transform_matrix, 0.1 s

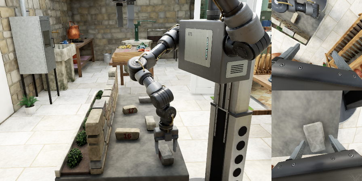R 340 78 60, -1 0 -100, -98 21 1, 79. L 544 141 671, 0 0 -100, 0 100 0, 110. Base. Camera 802 936 702, -32 -89 -32, -94 35 -3
right matrix: -0.207 -0.978 -0.007 0.340 -0.978 0.207 0.001 0.078 0.000 0.008 -1.000 0.060; gripper: 0.079
left matrix: -1.000 0.000 -0.001 0.544 0.000 1.000 0.000 0.141 0.001 0.000 -1.000 0.671; gripper: 0.110
base: 0.000 0.000 0.000

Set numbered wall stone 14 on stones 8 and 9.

right matrix: -0.207 -0.978 -0.006 0.340 -0.978 0.207 0.002 0.079 -0.001 0.006 -1.000 0.036
left matrix: -1.000 0.000 0.000 0.544 0.000 1.000 0.000 0.141 0.000 0.000 -1.000 0.671
